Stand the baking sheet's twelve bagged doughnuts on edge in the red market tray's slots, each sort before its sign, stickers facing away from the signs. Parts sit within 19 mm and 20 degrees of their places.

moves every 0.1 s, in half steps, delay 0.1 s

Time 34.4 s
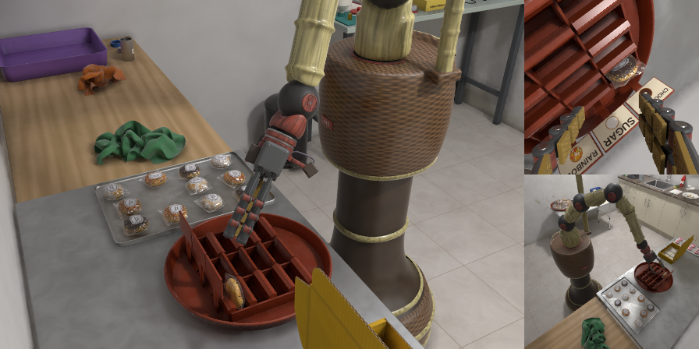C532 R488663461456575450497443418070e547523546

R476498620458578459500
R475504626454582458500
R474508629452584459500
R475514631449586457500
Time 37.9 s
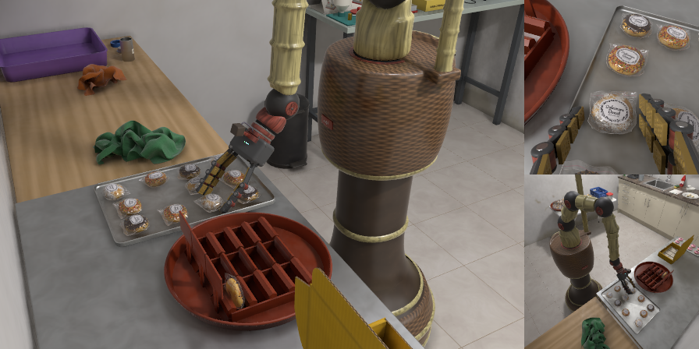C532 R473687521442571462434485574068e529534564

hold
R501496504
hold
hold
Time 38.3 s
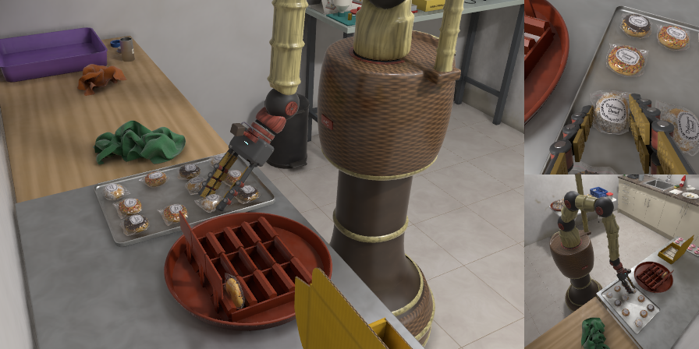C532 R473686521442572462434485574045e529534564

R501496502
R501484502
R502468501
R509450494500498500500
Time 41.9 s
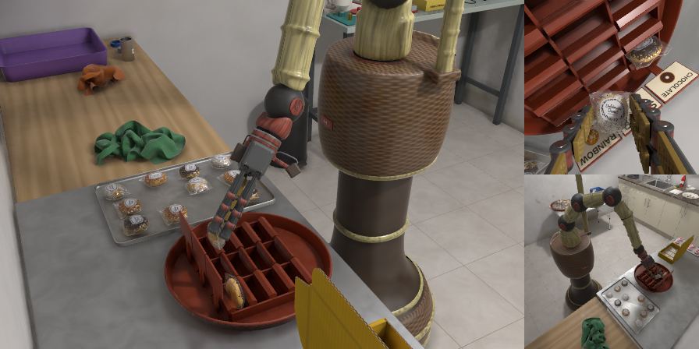C532 R480666464454572449520452415045e541526549

R501504473531444537500
R500512485521462525500
R501522496510480514500
R500524500503492505500
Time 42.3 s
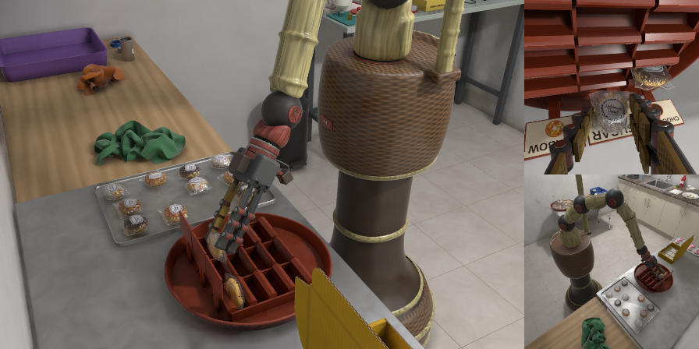C532 R480668458456573447559478422044e541529546

R501522504
R501514502
R501508504
R503506503
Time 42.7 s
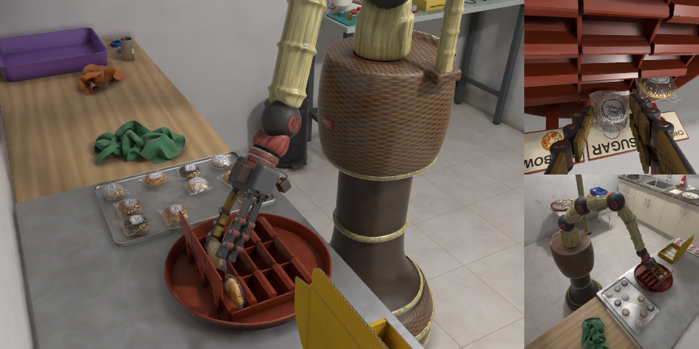C532 R480673458456572447560480423044e540533544

R501508504499500498500
R501516504501498496500
R501516504503498495500
R503510503503498495522
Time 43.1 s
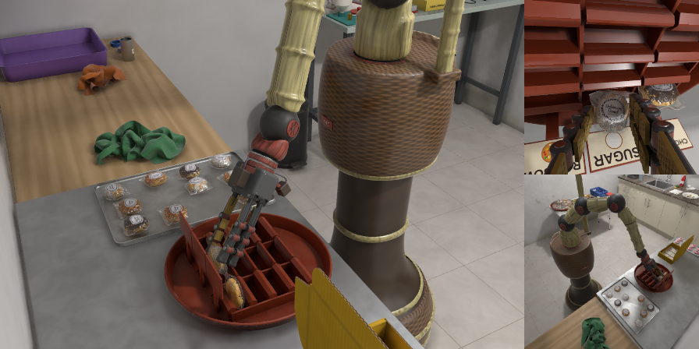C532 R480677458458574447560479423044e538536543

R503502503501498496500
R503498505
hold
hold
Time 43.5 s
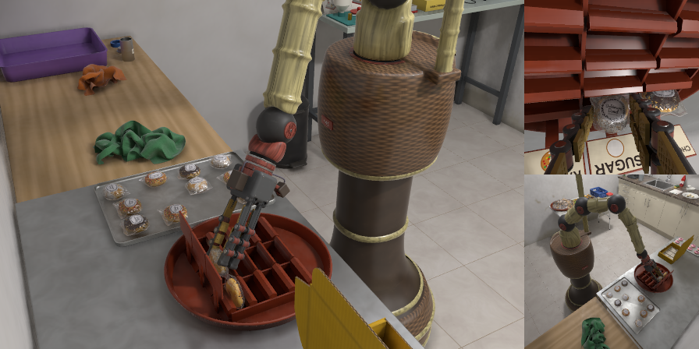C532 R481677458460575447560478423045e538536543

hold
hold
hold
hold
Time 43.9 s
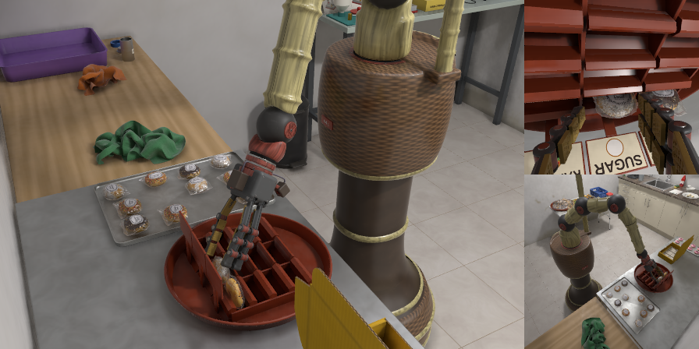C532 R481677458460575447560478423067e538536543

hold
hold
hold
R503486505
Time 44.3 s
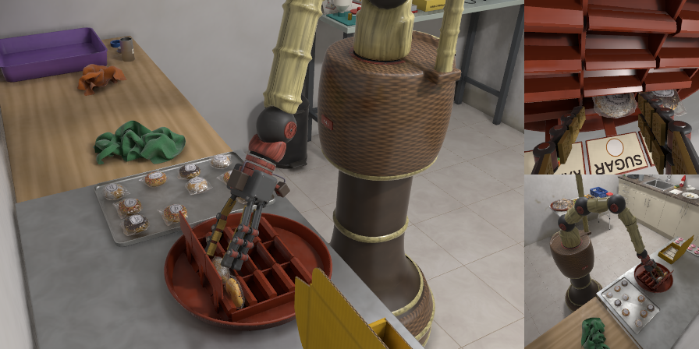C532 R481677458460575447560478423067e538536543

R508474506
R513456509
R516450512499502498500
R510452514497514495500
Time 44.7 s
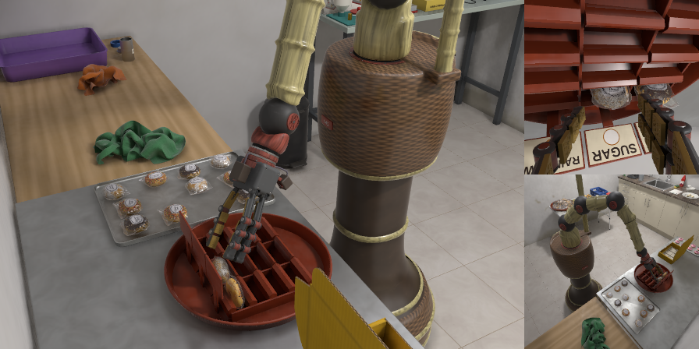C532 R482672459460575447560478423067e539532545

R503466520494528491509
R496482530485550483500
R488490542475570478500
R481496561469586475500
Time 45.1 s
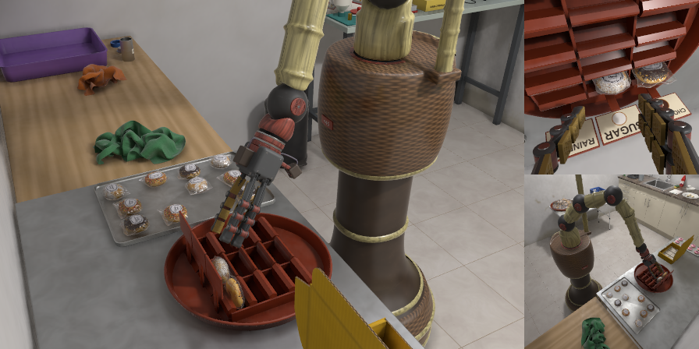C532 R482666463454575453536467413067e543526547

R475496577465594476500
R470498591461598477500
R463498597459598480500
R459502602459598484500
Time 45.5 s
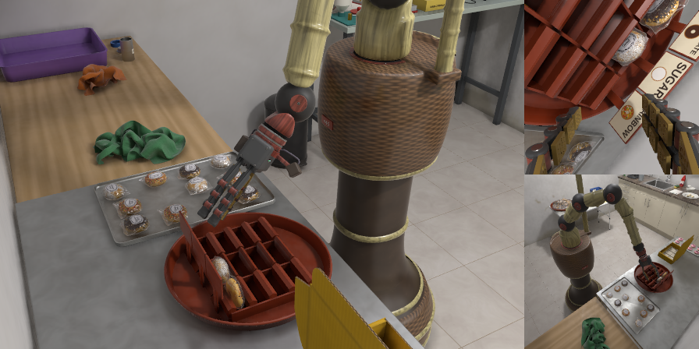C532 R476666481439574471462441428076e544523548

R454502601458598488500
R452504602454598491500
R449504598453598496500
R447506599454598500500
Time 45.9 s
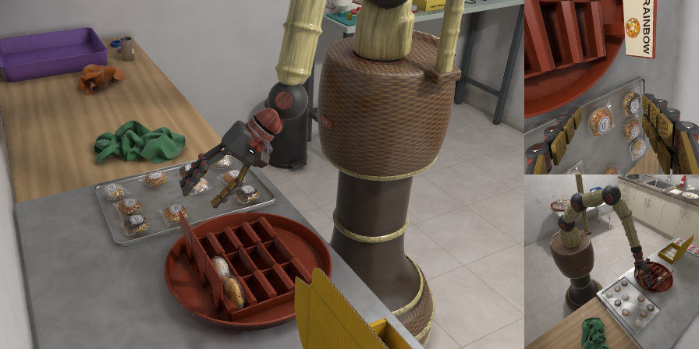C532 R467667499433573490429432482076e542524550

R444506595455596503500
R442508594455596508500
R439510591454598512500
R438510587455598516500
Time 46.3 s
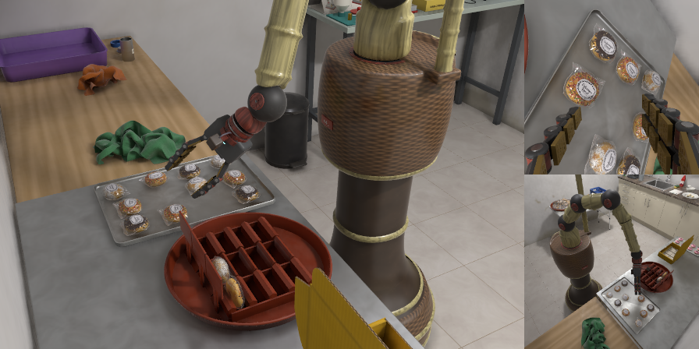C532 R455669518433573513443437552076e535528552

R438510580458596519500
R443510573459596523500
R448508563462594527500
R459508550464588528500
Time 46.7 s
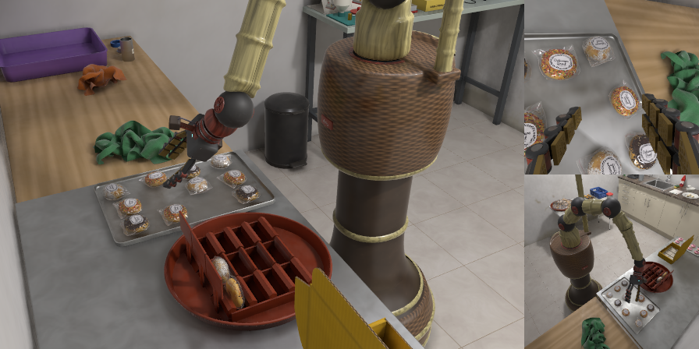C532 R443672534440572536503457590076e526535554

R469508539470578527500
R479506528477562523500
R487504520484546519500
R493502512492528510500
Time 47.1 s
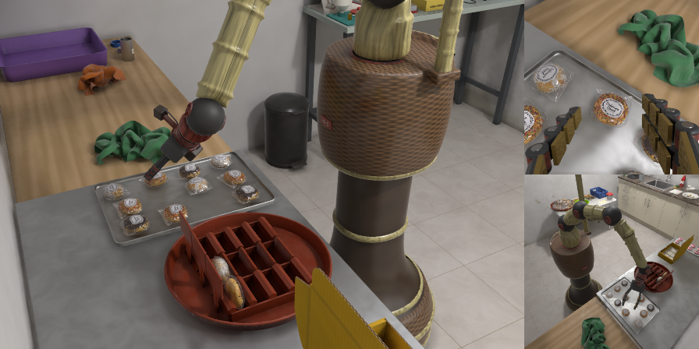C532 R437675541451571550555480581076e519543555

R498502507497512505500
R499500504499504502500
R501498504
hold
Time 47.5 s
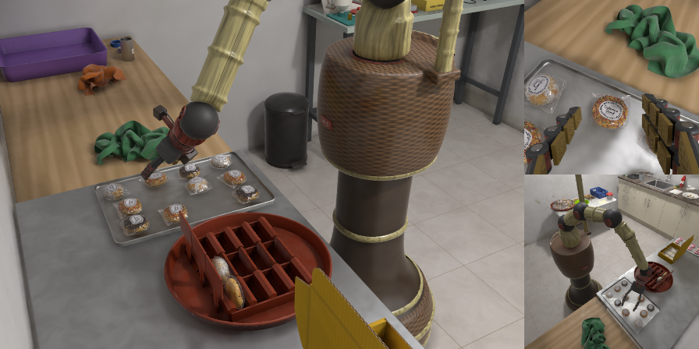C532 R436676542453571553563485576076e517546554

hold
R493512512500498500500
R486530518
R485542521
R489542513500500500496
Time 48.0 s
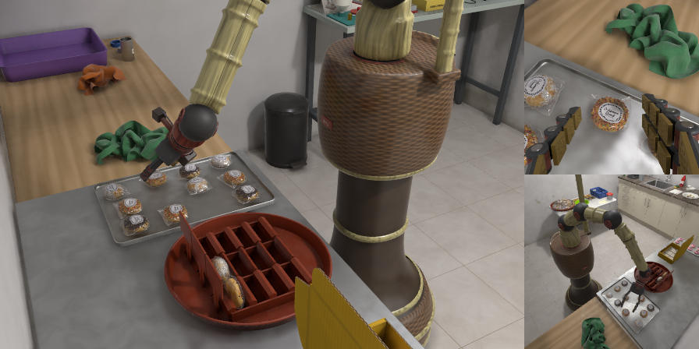C532 R434679543453571553563484576076e516549555

R496532509
R502518506
hold
R503498503
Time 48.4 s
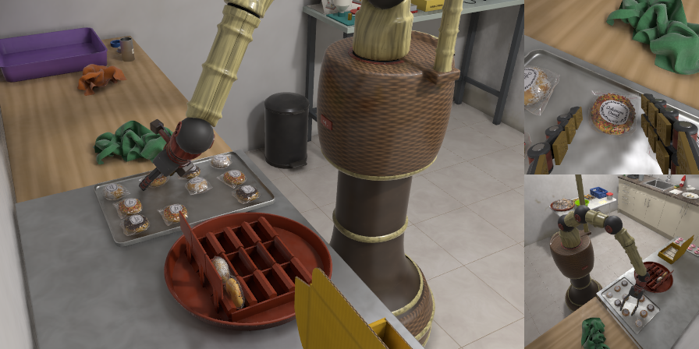C532 R432686545453571553563484576072e513555554

hold
R501498502498500501473
hold
hold
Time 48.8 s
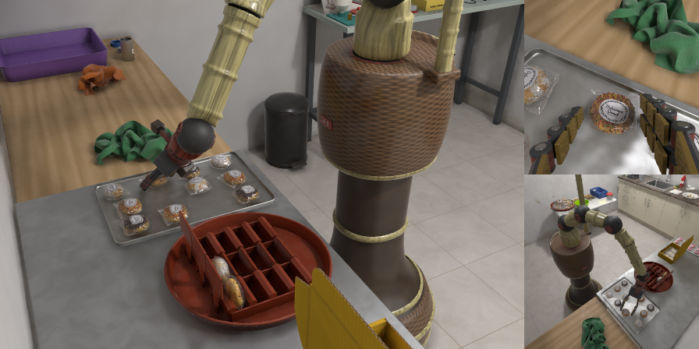C532 R433686545453571553563485576068e513555554

hold
R501496504
hold
R501494504
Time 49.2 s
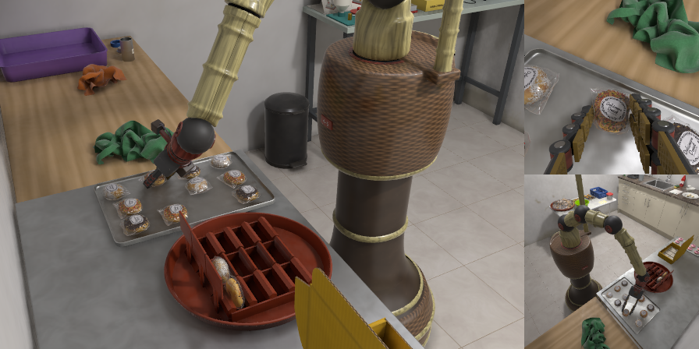C532 R433686545453571553563485576045e513555554

R501482502
R502466501
R515450496500498500500
R533442491500494500500
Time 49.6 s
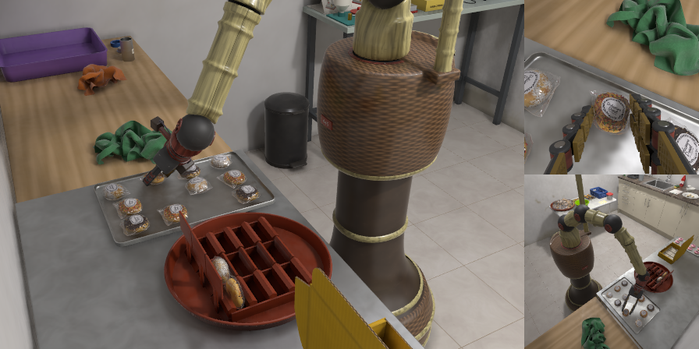C532 R433683545453571553563485576045e514552555

R551444482500492500500
R562452475500492500500
R556468477502492499500
R542482485502494499500
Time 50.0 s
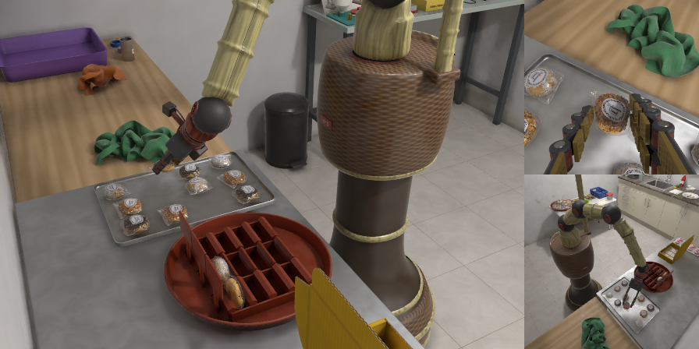C532 R442673541450571550559485580045e522541555

R521492494
hold
R501496502
hold
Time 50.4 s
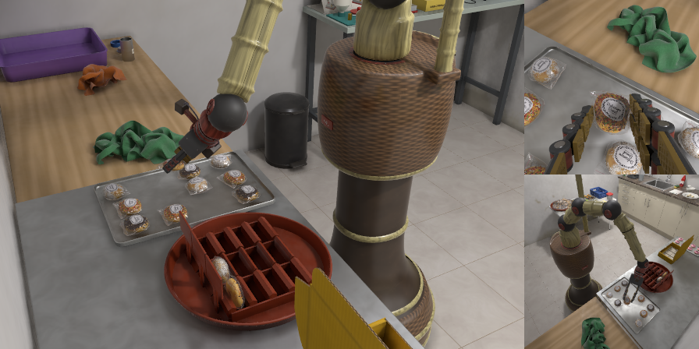C532 R447671538449570549556485581045e525538553

hold
hold
hold
R501496504
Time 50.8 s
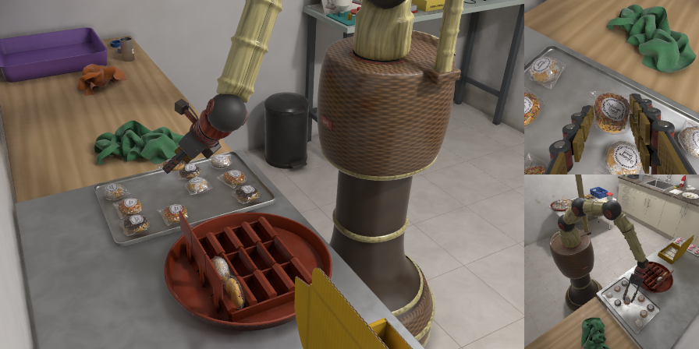C532 R448671538449571549557484581045e525538553

hold
hold
hold
hold
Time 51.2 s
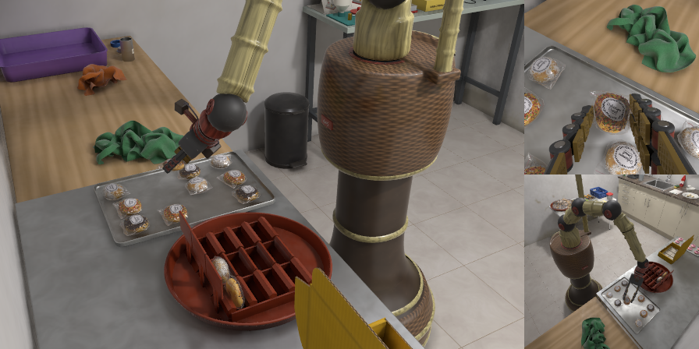C532 R448671539449571549557484581045e525538553

hold
hold
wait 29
R502496501501496498500
R504496499505488495500
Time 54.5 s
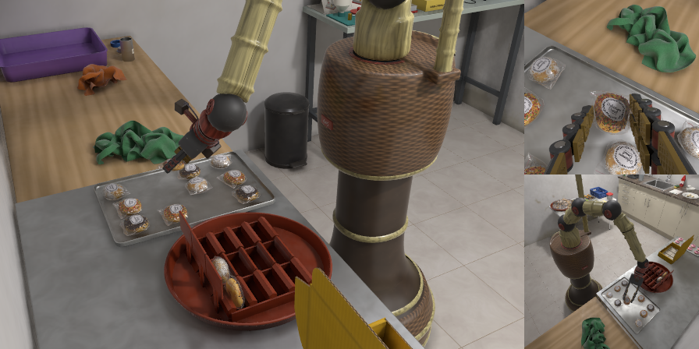C532 R448671539449571549557484581045e525538553

R506494490511466489500
R508494483520444482500
R513492470531424477500
R518492458541410475500
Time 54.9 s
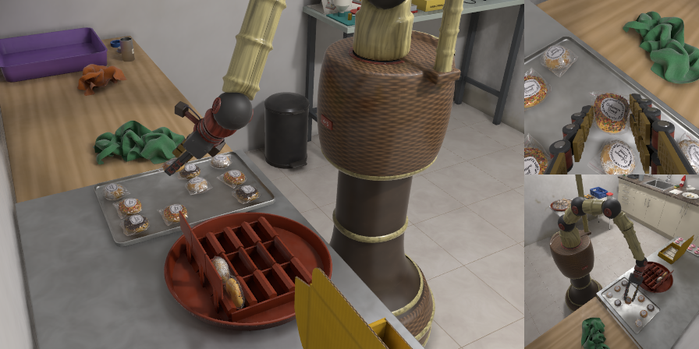C532 R448671536444571543535473590045e527535554

R524492444545402476500
R527490437548402477500
R529490430549400481500
R529490428550400485500
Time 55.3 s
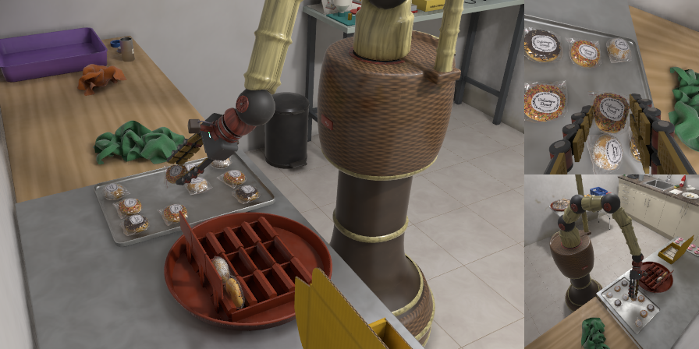C532 R453669525433571524468445577045e533531553

R530488426549400491500
R530488426550400495500
R531490428551400499500
R530488426550400503500
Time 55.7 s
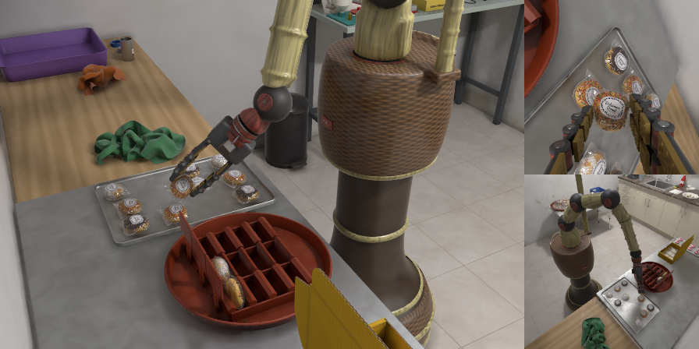C532 R459668509430571500429430513045e537527552

R528488426550400508500
R529488428549400512500
R530488432548400516500
R527488437545398521500
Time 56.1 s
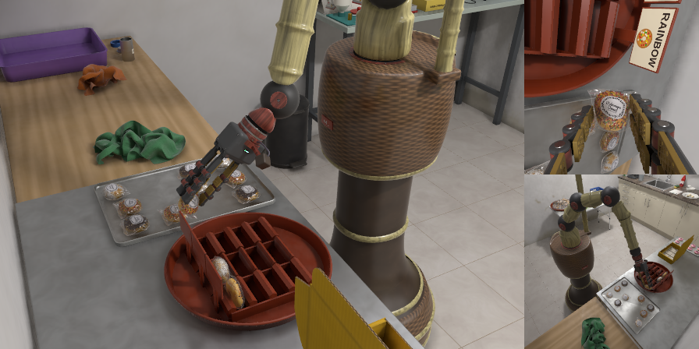C532 R465667493435572477451437440045e539525552

R523488444542398524500
R519490454540402527500
R516492465534412526500
R512496474527426524500
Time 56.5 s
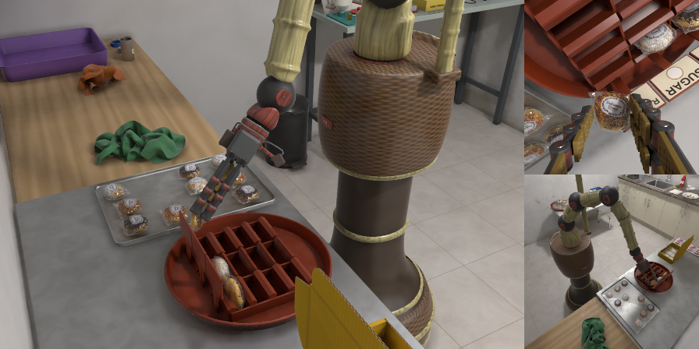C532 R471665480448573455526464411045e538524555

R506504484517446518500
R502514491509466512500
R501524498503484505500
R500524500
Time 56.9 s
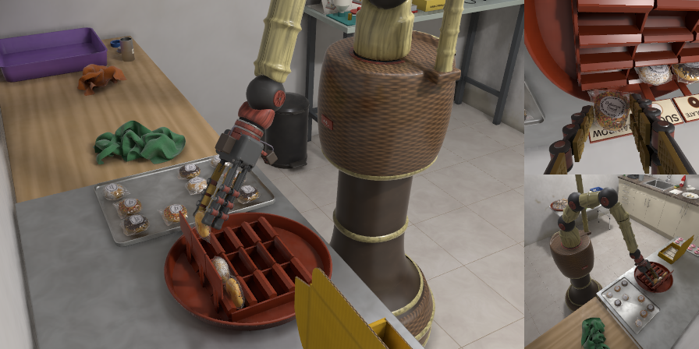C532 R473667477456573448558479421045e535526556

R501522502
R501516504500500500500
R501508504
R501502504
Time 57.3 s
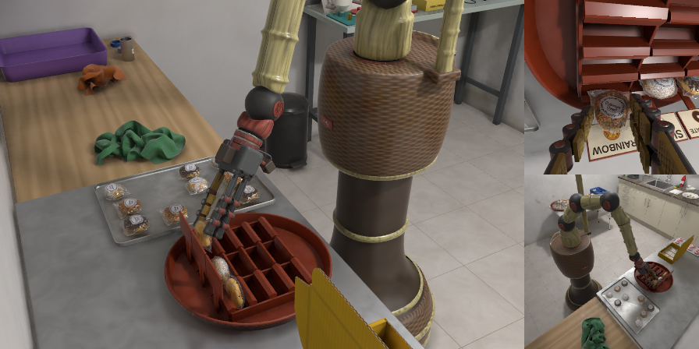C532 R473673476457573447560479423045e534530554

R501508504499500498500
R501514502501498498500
R502516501503498495500
R503512503502498493522
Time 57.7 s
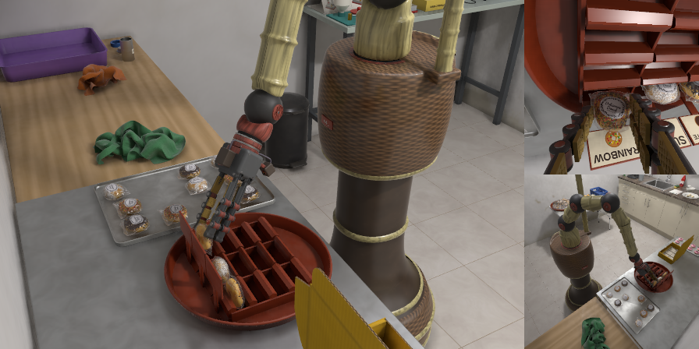C532 R473675476458574447560479423045e533532553

R503504505501498496500
hold
hold
hold
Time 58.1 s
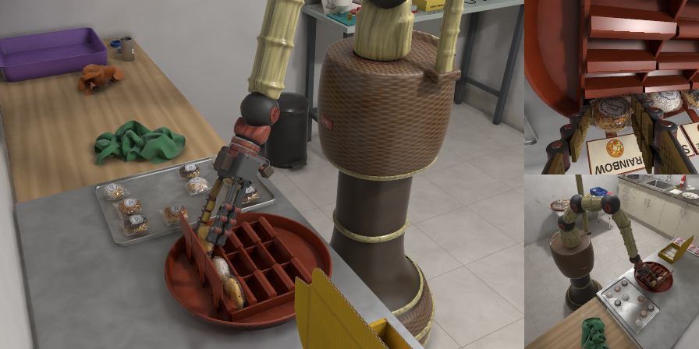C532 R473677477461576448561479423052e532532553

hold
R501496502
hold
hold
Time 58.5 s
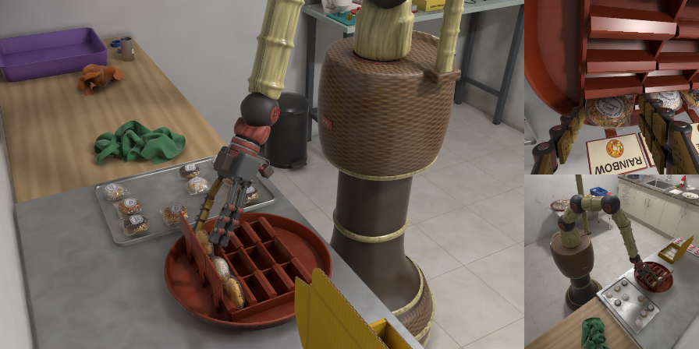C532 R473677476461576448561479423067e532533553

hold
hold
R503486505
R508474506501500498500
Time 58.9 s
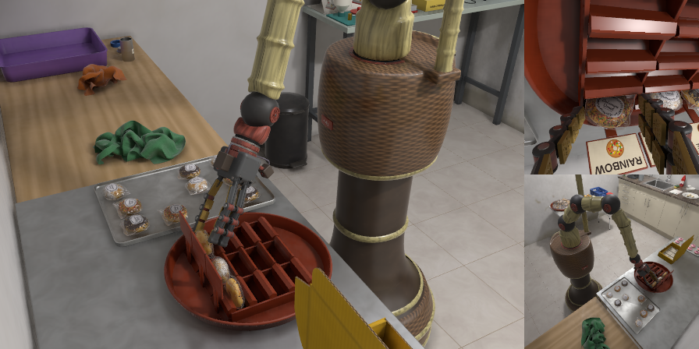C532 R473677476461576448561479423067e532533553

R512456507
R515446510497504497500
R515450519489520490500
R515466527482538478506
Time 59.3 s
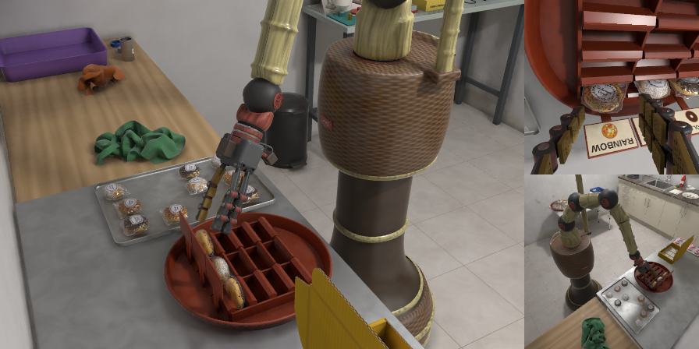C532 R475669478461576448558476422067e534526556

R519482541472558466500
R521490556464574458500
R526498576459580453500
R529500587457582454500
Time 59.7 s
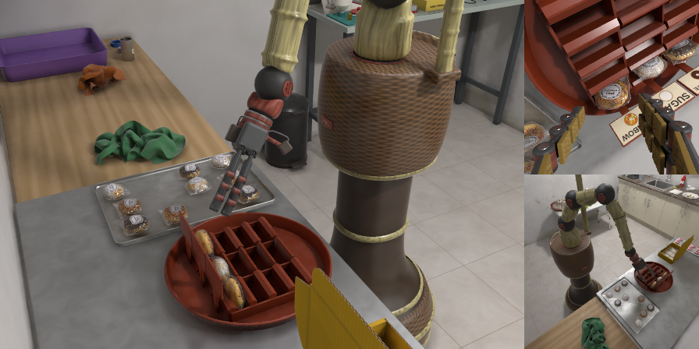C532 R480666489457575450502445416069e538519562

R531504593457582454500
R532506591455582454500
R532510591455582454500
R532512591453582455500
